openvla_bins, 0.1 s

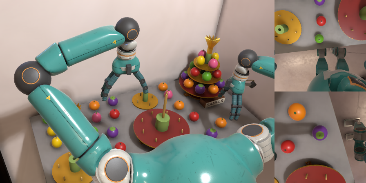R 387 60 1217, -14 79 60, 15 62 -77, 126, tips 0 -75 146, 12 74 147, -12 74 147. L -42 3 974, -6 79 61, 96 -13 25, 126, tips 0 75 145, 12 -74 147, -12 -74 147. Base. Camera 967, 6 -79 -61

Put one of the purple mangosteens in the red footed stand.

125 130 130 130 117 116 255 128 128 128 128 128 128 128 128 128 128 128 128 128 128 128 255 128 128 128 128 128 128 128 128 128 128 128 128
